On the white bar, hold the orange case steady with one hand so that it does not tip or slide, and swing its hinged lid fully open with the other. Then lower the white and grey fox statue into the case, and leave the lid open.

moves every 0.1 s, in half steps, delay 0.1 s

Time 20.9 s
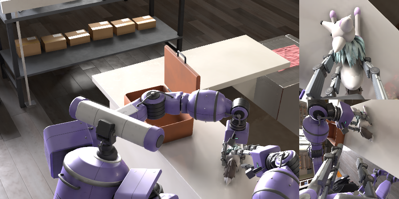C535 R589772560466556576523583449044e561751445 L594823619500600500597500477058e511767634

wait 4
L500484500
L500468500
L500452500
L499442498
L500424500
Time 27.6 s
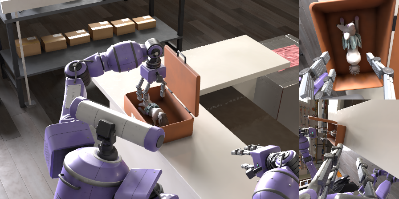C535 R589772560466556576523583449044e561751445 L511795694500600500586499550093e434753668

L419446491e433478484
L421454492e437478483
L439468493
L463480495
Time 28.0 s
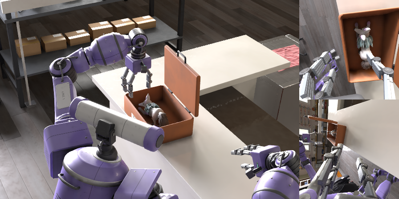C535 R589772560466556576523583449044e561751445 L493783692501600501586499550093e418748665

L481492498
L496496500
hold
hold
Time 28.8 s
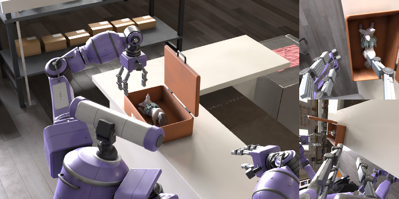C535 R589772560466556576523583449044e561751445 L491782692500600500586500550093e416747664

hold
hold
hold
hold
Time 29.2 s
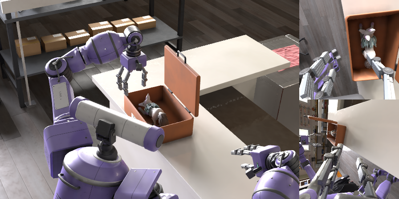C535 R589772560466556576523583449044e561751445 L491782692500600500586500550093e416747664

done
